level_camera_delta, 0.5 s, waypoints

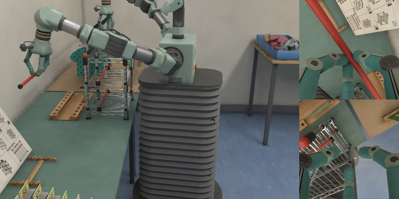R -273 396 2359, 0 100 0, 91 0 42, 36, tips 0 -26 147, 22 13 147, -23 13 147. L -465 427 1447, -26 96 1, -96 -26 4, 7, tips 0 16 146, 6 -7 144, -7 -6 143. Base. Camera 850, 0 35 94, 100 0 0

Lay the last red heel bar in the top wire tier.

R500501501500500500499i500500500m500500500 L557501699499500491493t500490495i495506496m504506496 B500500500
